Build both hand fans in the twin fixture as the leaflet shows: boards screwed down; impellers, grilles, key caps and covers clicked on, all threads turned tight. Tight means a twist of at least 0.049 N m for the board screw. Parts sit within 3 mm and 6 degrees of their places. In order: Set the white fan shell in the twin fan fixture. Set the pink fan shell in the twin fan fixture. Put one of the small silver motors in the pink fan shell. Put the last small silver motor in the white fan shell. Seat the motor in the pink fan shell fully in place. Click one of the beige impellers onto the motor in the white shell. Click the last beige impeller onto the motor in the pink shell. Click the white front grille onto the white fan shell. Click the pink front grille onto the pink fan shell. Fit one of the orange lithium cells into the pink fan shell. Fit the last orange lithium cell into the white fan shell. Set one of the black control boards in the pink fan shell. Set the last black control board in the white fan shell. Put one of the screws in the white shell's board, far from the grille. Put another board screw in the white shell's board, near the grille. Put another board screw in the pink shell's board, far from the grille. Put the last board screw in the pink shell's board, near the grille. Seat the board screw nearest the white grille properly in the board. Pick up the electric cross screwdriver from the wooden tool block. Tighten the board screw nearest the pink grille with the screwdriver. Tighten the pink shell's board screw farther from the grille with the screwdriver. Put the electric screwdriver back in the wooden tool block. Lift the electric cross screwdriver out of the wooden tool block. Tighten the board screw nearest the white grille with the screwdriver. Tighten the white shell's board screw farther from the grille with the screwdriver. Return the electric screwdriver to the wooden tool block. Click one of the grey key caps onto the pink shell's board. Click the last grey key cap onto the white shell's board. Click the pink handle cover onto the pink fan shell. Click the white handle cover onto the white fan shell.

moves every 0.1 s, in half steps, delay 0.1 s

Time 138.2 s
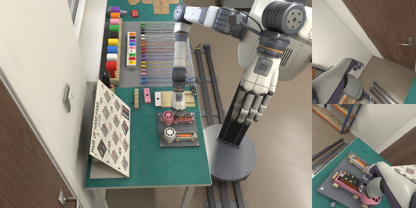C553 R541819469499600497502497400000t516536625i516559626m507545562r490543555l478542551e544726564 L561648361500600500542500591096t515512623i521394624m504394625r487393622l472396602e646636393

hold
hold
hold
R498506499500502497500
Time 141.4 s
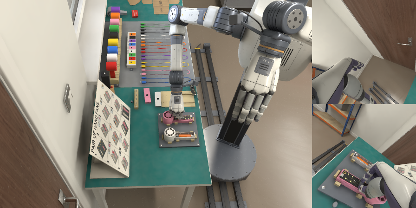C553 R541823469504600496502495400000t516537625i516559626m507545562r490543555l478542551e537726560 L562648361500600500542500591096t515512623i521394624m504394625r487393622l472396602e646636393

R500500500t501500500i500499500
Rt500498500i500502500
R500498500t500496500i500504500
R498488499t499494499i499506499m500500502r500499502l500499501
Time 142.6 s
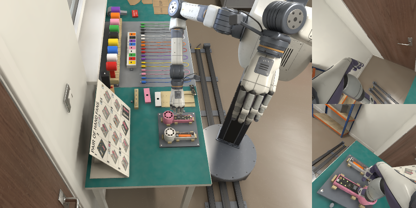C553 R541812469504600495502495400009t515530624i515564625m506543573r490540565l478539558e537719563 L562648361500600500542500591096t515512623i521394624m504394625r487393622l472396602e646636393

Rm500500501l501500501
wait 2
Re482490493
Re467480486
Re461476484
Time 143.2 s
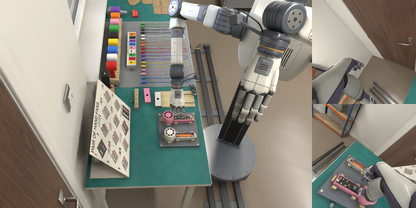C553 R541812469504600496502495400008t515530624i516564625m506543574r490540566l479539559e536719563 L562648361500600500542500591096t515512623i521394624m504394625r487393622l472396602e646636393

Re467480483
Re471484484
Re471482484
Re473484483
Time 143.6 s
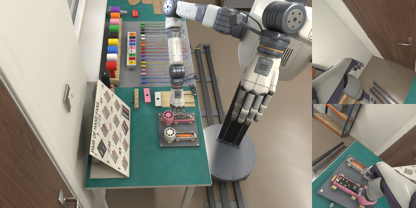C553 R541812469504600496502496400008t515530624i516564625m506543574r490540566l479539559e529714560 L561648361500600500542500591096t515512623i521394624m504394625r487393622l472396602e646636393

Re474484484
Re477488484
Re477486484
Re479486485
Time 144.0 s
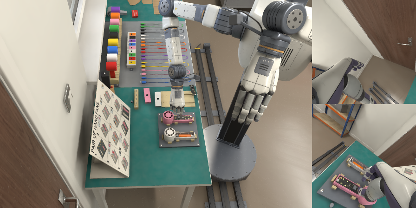C553 R540812469504600495502495400008t515530624i516564625m506543574r490540566l479539559e524711556 L562648361500600500542500591096t515512623i521394624m504394625r487393622l472396602e646636393

Re480488484
Re478488482
Re478486482
Re480488481
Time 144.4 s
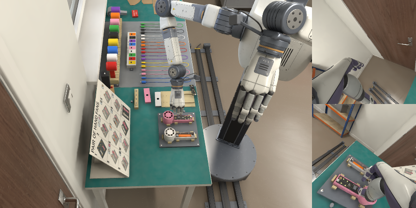C553 R540812469504600495502495400008t515530624i516564625m506543574r490540566l479539559e520709553 L562648361500600500542500591096t515512623i521394624m504394625r487393622l472396602e646636393

Re478488479
Re476486478
Re476486475
Re477486474
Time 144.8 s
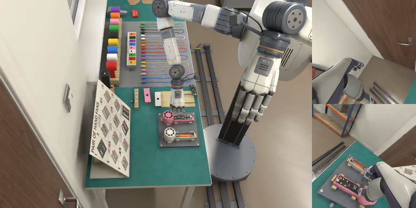C553 R540812469504600495502495400008t515530624i516564625m506543574r490540566l479539559e516706549 L562648361500600500542500591096t515512623i521394624m504394625r487393622l472396602e646636393

Re476486473
Re476486470
Re477486471
Re478486469
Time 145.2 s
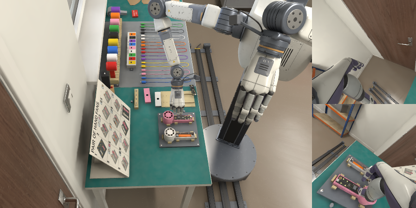C553 R541812469504600495502495400008t515530624i516564625m506543574r490540566l479539559e511704544 L562648361500600500542500591096t515512623i521394624m504394625r487393622l472396602e646636393

Re480488471
R500500503500502500500t500498500i500501500e483490473
R504502514500510500500e492494488
R512504530500520500500e503500505
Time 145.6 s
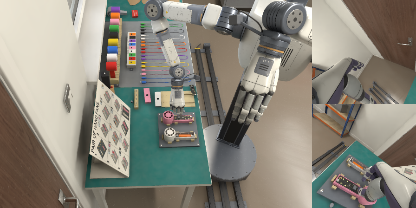C553 R541812469504600495502495400009t515530624i516564625m506543574r490540566l479539559e507701538 L562648361500600500542500591096t515512623i521394624m504394625r487393622l472396602e646636393

R523508555498536499500e510508513
R532510575497550500500e520518526
R536512589496558499500e531526541
R538512596497562497500
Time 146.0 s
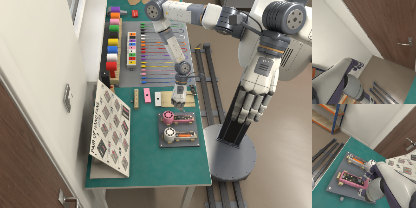C553 R544813478503600493479494402011t515528624i516565625m506543574r490540566l479539559e508702540 L561648361500600500542500591096t515512623i521394624m504394625r487393622l472396602e646636393

R538512596497564497500e545534549
R538514596497564497500e549538548
R538514593494562498500e548538542
R537514594495564496500e553536543
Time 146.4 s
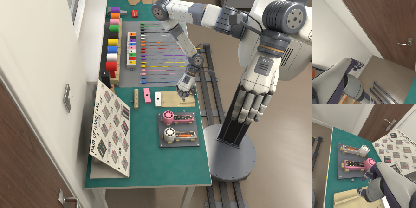C553 R552815497501599490440493420011t515528624i516565625m506543574r490540566l479539559e517709550 L562648362500600500542500591096t515512623i521394624m504394625r487393622l472396602e646636393

R536512592495562496500e554532539
R537514594497562495500e552530535
R538512593495562493500e553524533
R534512587495560493500
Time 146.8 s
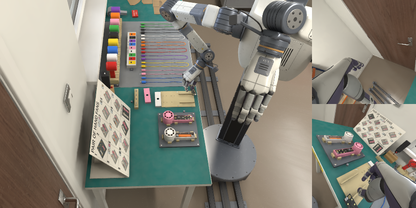C553 R559818516499599486412493454011t515528624i516565625m506543574r490540566l479539559e527715558 L562647361500600500542500591096t515512623i521394624m504394625r487393622l472396602e646636393

R527510571497548495500
R520508552498534496500
R511504527498518499500
hold
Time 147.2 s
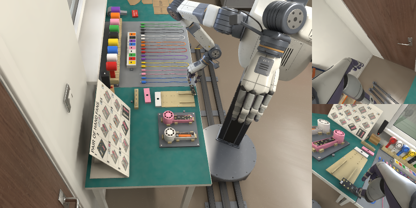C553 R565820531498599483401495486011t515528624i516565625m506543574r490540566l479539559e536717563 L562648362500600500542500591096t515512623i521394624m504394625r487393622l472396602e646636393

R498500499500502500500
R498500499
hold
R500506500
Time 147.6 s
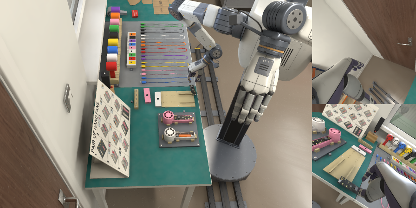C553 R565820532497598483401495490011t515528624i516565625m506543574r490540566l479539559e538718564 L562648361500600500542500591096t515512623i521394624m504394625r487393622l472396602e646636393

R500522500500500497500
R500538497
R498550499
R498550499501498498500
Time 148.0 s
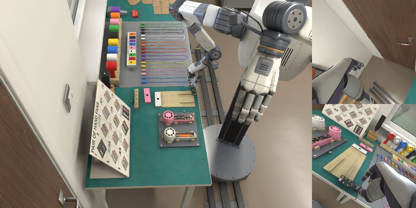C553 R565824532498598483401497490011t515528624i516565625m506543574r490540566l479539559e539719564 L562648361500600500542500591096t515512623i521394624m504394625r487393622l472396602e646636393

R500540500
R500524500
R500512500
hold
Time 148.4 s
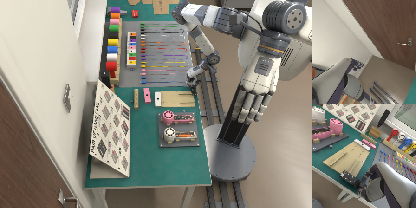C553 R565832532499599483401497489011t515528624i516565625m506543574r490540566l479539559e542724564 L562648361500600500542500591096t515512623i521394624m504394625r487393622l472396602e646636393

R500500500
hold
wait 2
R500502500
hold
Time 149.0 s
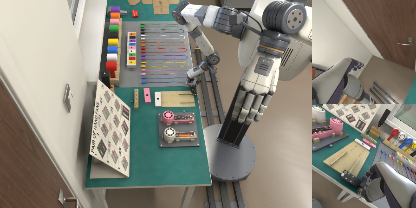C553 R565832531499599483401497489011t515528624i516565625m506543574r490540566l479539559e542724564 L562648361500600500542500591096t515512623i521394624m504394625r487393622l472396602e646636393

R500502500
hold
Rt500501500
hold
R500502500
R500504500
hold
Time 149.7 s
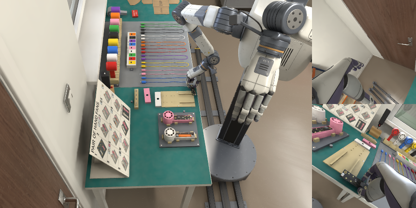C553 R565833531499599483401497489010t515529624i516565625m506543574r490540566l479539559e543724564 L562648361500600500542500591096t515512623i521394624m504394625r487393622l472396602e646636393

Ri499500500
Rt499500500
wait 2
Rt500503499i500496499
Rt501507498i501492498m500500498r500500498l500500498
Rm500500497r500500497
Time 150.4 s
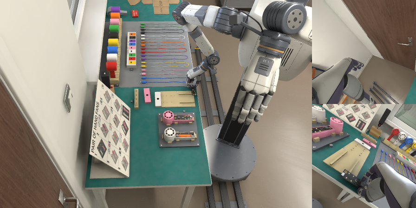C553 R565833531499599483401497489011t515529624i515565625m506543574r490540566l479539559e543725564 L562648361500600500542500591096t515512623i521394624m504394625r487393622l472396602e646636393

Rm500500497l500500497
Rt501506499i501495499m500500497r500500497
Rm500500497r500500497l501501498
Rm500500497l501501498
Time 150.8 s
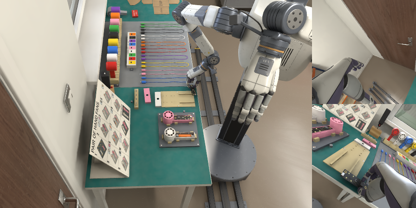C553 R565833531499599483401497489008t515530624i515562625m506544571r490540563l479539557e543725564 L562648361500600500542500591096t515512623i521394624m504394625r487393622l472396602e646636393

Rt500505499i500496499r500500498
Rt500502500i500498500m500500501r500501500l500499500
Rt500499500i500501500r500500501l500499501
R500490500i501500500
R500474500i500499500l500500501
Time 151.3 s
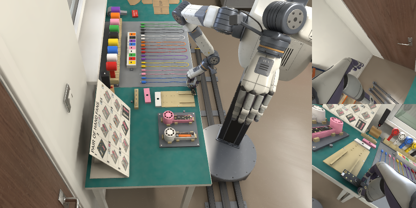C553 R565833531499599483401497489009t515529624i515563625m506544570r490540561l479539555e543725564 L562648361500600500542500591096t515512623i521394624m504394625r487393622l472396602e646636393

R500452500t500501500i499500500m500500501r500500501l500500501e474474500
R500436500i499501500m500500502r500500502l500500502e467466499
R500438500t500500501
R500452500t500499500i500501500m500500502r500500502l500500502
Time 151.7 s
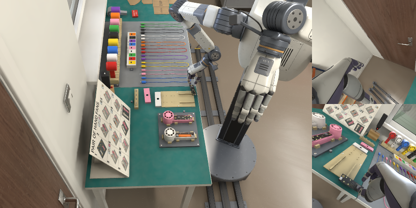C553 R565823532499599483401498489009t515530624i515564625m506543571r490540563l478539557e538720564 L562648361500600500542500591096t515512623i521394624m504394625r487393622l472396602e646636393

R500474500t500499500m500500502r500500502l500500502
R500490500m500500502r500500502
Rm500500502
hold
hold
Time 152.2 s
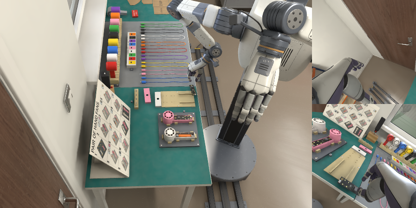C553 R565818532499599483401497489010t515529624i515565625m507543574r490540565l478539559e536716564 L562648361500600500542500591096t515512623i521394624m504394625r487393622l472396602e646636393

R500514500t500502500i500498500
R500528500499502502500t500509498i501491498m500500499r500500499l501500499
R500542500t500504499i500496499m499500500r499500500l501500500
R502548501t500499500i500501500r500500501
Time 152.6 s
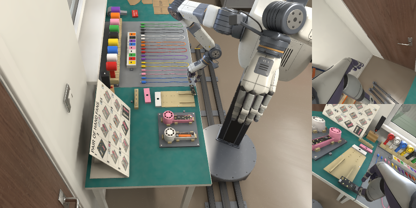C553 R565822531498598483401497490003t515533623i516560625m507543574r490540565l479539559e537718564 L562648361500600500542500591096t515512623i521394624m504394625r487393622l472396602e646636393

R502546501t500496501m500500501r500500501
R500538500
R500528500
R500520500
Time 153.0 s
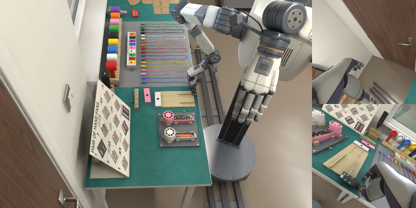C553 R565830531498598482401496490007t515531624i516562625m506543574r490540566l479539559e542723564 L562648361500600500542500591096t515512623i521394624m504394625r487393622l472396602e646636393

R500512500
hold
R500500500
hold
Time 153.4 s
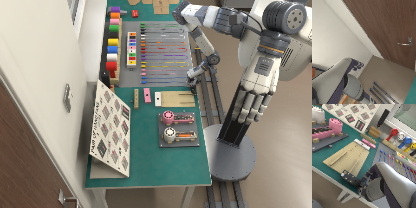C553 R565832531498598482401497490007t515531624i516563625m506543574r490540566l479539559e543725564 L562648361500600500542500591096t515512623i521394624m504394625r487393622l472396602e646636393

hold
Rt500504500i500497500
hold
Rt500504500i500496500
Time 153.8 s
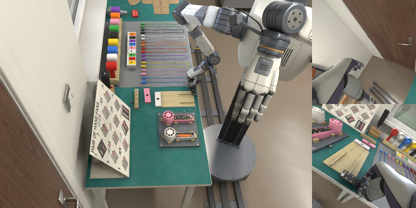C553 R565832532498598483401497490006t515532624i516562625m506543574r490540566l479539559e543725564 L562648361500600500542500591096t515512623i521394624m504394625r487393622l472396602e646636393

Rt500504500i500496500
Rt500504500i500496500
Rt500501500i500499500
Rt500504499i501496499m500500499r500500499
Rt501508497i502491497m500500497r500500497l500500497
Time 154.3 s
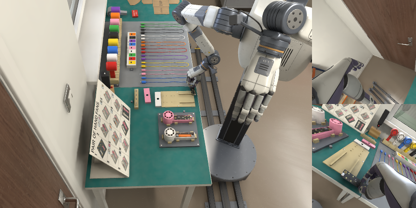C553 R565832532498598483401497490002t515535625i516559626m506543574r490540566l479539559e543724564 L562648361500600500542500591096t515512623i521394624m504394625r487393622l472396602e646636393

hold
Rt500509498i501490497m500500497r500500497
Rm500500497r500500497l501501498
Rm500500497l501501498
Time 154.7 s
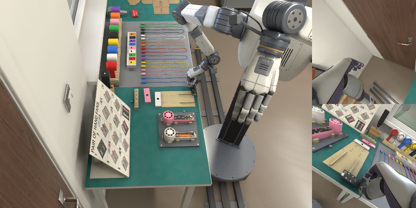C553 R565832532498598483401497490001t515535624i516559626m506543572r490540563l479539557e543724564 L562648361500600500542500591096t515512623i521394624m504394625r487393622l472396602e646636393

Rt501509497m500500497r500500497l501501498
R500500500m500500497r500500497l500500498
R500490500
R498478496500498500500m500500497r500501497l500500498
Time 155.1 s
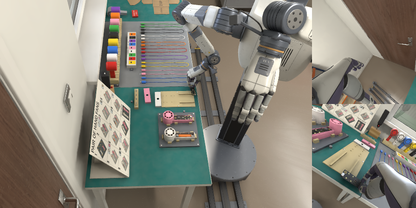C553 R565832531498598483401497490001t515536624i516559626m507544568r491540560l479540554e543724564 L562648361500600500542500591096t515512623i521394624m504394625r487393622l472396602e646636393

R495470483502492501500
R492468468502484501500m500500497l500501498
R486468442503472505500e459492477
R479468418505460507500m500501498r499501499e450492470
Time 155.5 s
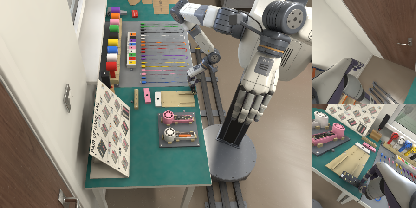C553 R564827528499599483401496485000t515535624i516558626m507544565r491541557l479541552e539722563 L562648361500600500542500591096t515512623i521394624m504394625r487393622l472396602e646636393

R473470400505452507500
R474472396505450507500
R474476396503450505500r500502499l500501500
R472482395503450505500
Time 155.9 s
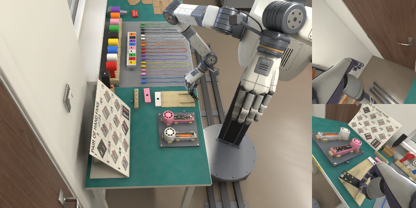C553 R560821510499599487411493456001t515535624i516558626m507545563r490542556l478541551e529720557 L561648361500600500542500591096t515512623i521394624m504394625r487393622l472396602e646636393

R471488394503448505500
R472494392503448505500
R472498392505450504500
R472498392505450504500
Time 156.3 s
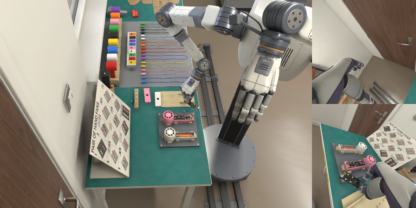C553 R554818489499599489432492427001t515535624i516558626m507545563r490543556l478542551e520718549 L562648361500600500542500591096t515512623i521394624m504394625r487393622l472396602e646636393

R472498395505450504500
R472498395505450504500e466500449
R472500392505450504500
R472500392504450501500
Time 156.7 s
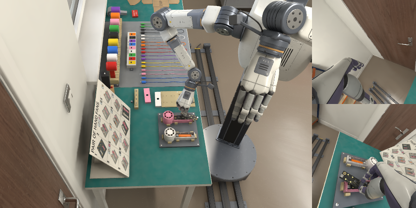C553 R549818468500600493461493408001t515535624i516558626m507545563r490543556l478542551e514718540 L562648361500600500542500591096t515512623i521394624m504394625r487393622l472396602e646636393

R473500398504450501500
R475500404504454501500
R481506428502466501500
R488510454500478500500
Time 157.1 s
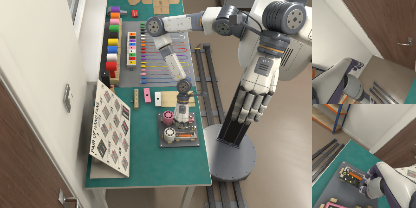C553 R544818448500600496494496400001t515535624i516558626m507545563r490543556l478542551e509720529 L561648361500600500542500591096t515512623i521394624m504394625r487393622l472396602e646636393

R497510482
R499504494
hold
hold
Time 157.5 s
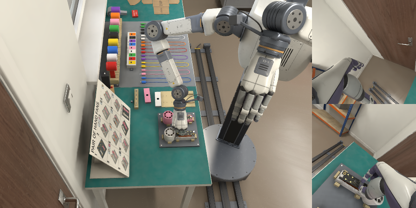C553 R542820441501600497504497400001t515536624i516558626m507545563r490543556l478542551e508722524 L562648361500600500542500591096t515512623i521394624m504394625r487393622l472396602e646636393

hold
R498504499498502499500
R497508500498504496500
R497512500498504496500
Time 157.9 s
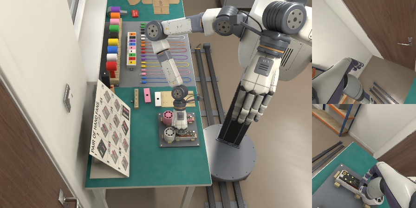C553 R542820441501600496503496400001t515536624i516558626m507545563r490543556l478542551e508722525 L562648361500600500542500591096t515512623i521394624m504394625r487393622l472396602e646636393

R497512500498504496500
R498510499
hold
hold
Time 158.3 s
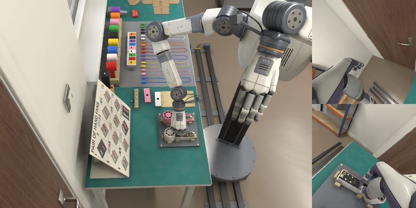C553 R542822441503600495500495400001t515536624i516558626m507545563r490543556l478542551e509724525 L562648361500600500542500591096t515512623i521394624m504394625r487393622l472396602e646636393

hold
R501504498
R501508498
hold
hold
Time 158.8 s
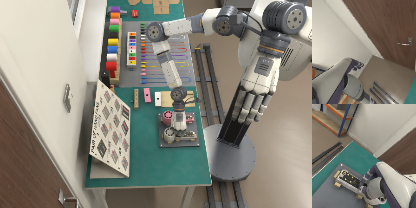C553 R542823441503600495500495400001t515535624i516558626m507545563r490543556l478542551e510725525 L562648361500600500542500591096t515512623i521394624m504394625r487393622l472396602e646636393

hold
Rt501505499i501496499
R500500500t500499500i500499500
Rt500498500i500502500
R500498500t500495500i499504500
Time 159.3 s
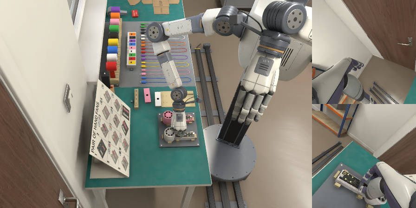C553 R542823441503600495500495400002t515535624i516559626m507545563r490543556l478542551e510725525 L562648361500600500542500591096t515512623i521394624m504394625r487393622l472396602e646636393

R499490502i499504500
R499476502
R500460500i500502500m500498503r500498504l501498503
R500452500m500497505l500499503
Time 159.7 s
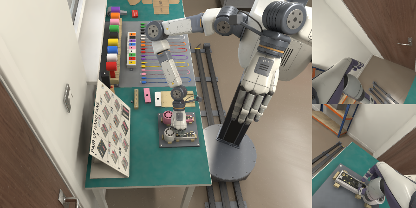C553 R542820441503600495500495400008t515531624i515563626m507545563r490543556l478542551e509723525 L562648361500600500542500591096t515512623i521394624m504394625r487393622l472396602e646636393

R500456500m500499507r500498507l500499504
R500468500r500500504l500499502
R503482500m500500504r500500503l501497504
R500494500m500500502r500500502l501499504
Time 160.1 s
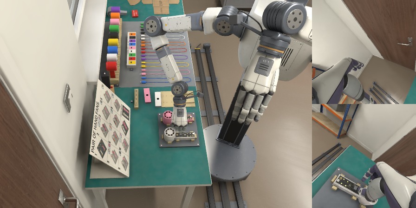C553 R542812441503600495500495400008t515530624i515564626m507543570r490541562l478540555e506717526 L562648361500600500542500591096t515512623i521394624m504394625r487393622l472396602e646636393

Rm499500502r500500502
Rm499500502r500500502l500500502
Rm500500502l500500501
R493500505503506500500t500501500i500499499m500501502r500499501
R480500518504514501500r500499501
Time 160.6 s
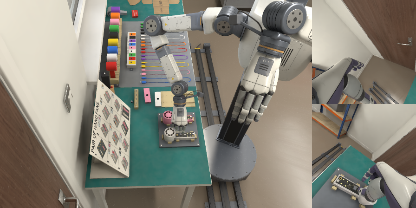C553 R542812441503600495500495400008t515530624i515564626m506542573r490541565l479539559e506717526 L562648361500600500542500591096t515512623i521394624m504394625r487393622l472396602e646636393

R461500535507528501500i500499500
R441500553512540502500
R425500563515550504500
R420500569515554507500
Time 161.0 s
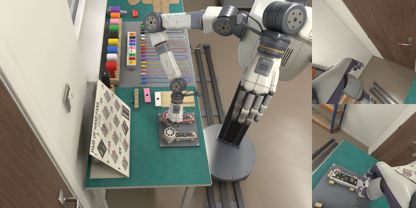C553 R535812447503600500483500401007t515531624i516563626m506543574r490540566l479539560e506712529 L562648361500600500542500591096t515512623i521394624m504394625r487393622l472396602e646636393

R419500571515556507500
R420500569514556509500
R419500568515554510500
R418502570514556511500
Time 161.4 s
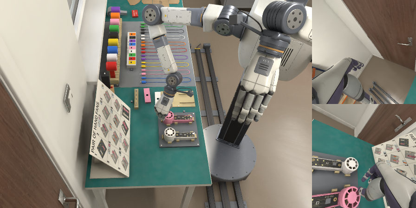C553 R519812462500600509447508415007t515531624i516563626m506543574r490540566l479539560e505704532 L562648361500600500542500591096t515512623i521394624m504394625r487393622l472396602e646636393

R418502570514554514500
R419502571514554514500
R419502571513554516500
R419506571513556516500
